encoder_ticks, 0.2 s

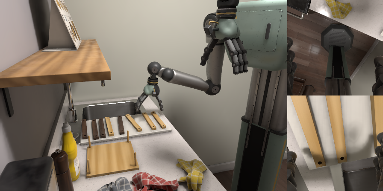R joints -9 0 25 123 9 -108 -11, 377 -412 995, 10 -6 -99, 92 -37 12, 126, tips 0 -75 145, 23 74 147, 0 74 147, -23 74 147. L joints 133 23 -104 120 -73 36 -83, 407 62 1327, 0 0 -100, 0 -100 0, 126, tips 0 76 145, 23 -74 147, 0 -74 147, -23 -74 147. Torso joints 939. Base. Camera 1000 506 1465, -51 -80 -33, -84 54 -1
1949,2047,2335,3442,2145,821,1927,126,0,-75,145,23,74,147,0,74,147,-23,74,147,3558,2311,863,3409,1219,2453,1105,126,0,76,145,23,-74,147,0,-74,147,-23,-74,147,939,0,0,2048

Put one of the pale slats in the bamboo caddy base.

1947,2046,2335,3446,2145,820,1927,126,0,-75,145,23,74,147,0,74,147,-23,74,147,3559,2313,865,3414,1219,2453,1108,126,0,76,145,23,-74,147,0,-74,147,-23,-74,147,939,17,-25,2114
